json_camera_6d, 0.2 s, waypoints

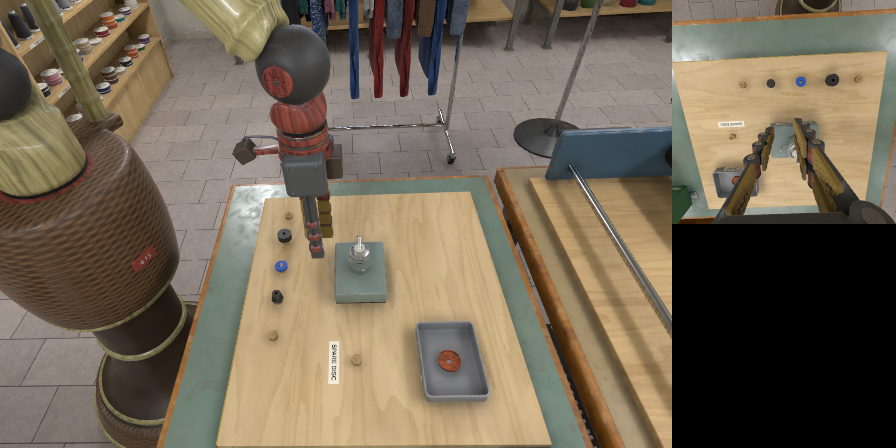R -29 21 658, 7 70 71, 2 -71 70, 32. Camera 623, -6 -70 -71
{"arm": {"position": [-0.029, 0.021, 0.658], "rotation": [-0.998, 0.034, 0.058, 0.017, -0.710, 0.704], "gripper": 0.032}}

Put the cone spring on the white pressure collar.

{"arm": {"position": [-0.073, 0.047, 0.664], "rotation": [-0.998, 0.027, 0.050, 0.016, -0.709, 0.705], "gripper": 0.032}}
